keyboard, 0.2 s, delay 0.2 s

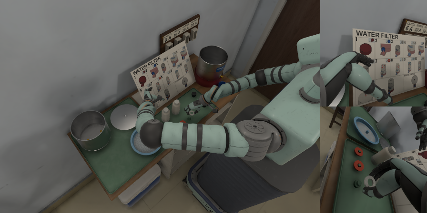R 191 1000 621, -2 100 5, -100 -2 -6, 27, tips 13 19 105, 18 59 105, 4 58 105. L -17 873 664, 60 57 56, 68 0 -73, 81, tips 13 11 103, 18 -90 104, 3 -90 106. Base. Camera 1870, 0 83 55, 100 0 0

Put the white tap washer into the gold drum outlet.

R> d23 r6 w13 i7 q3 j2 x15
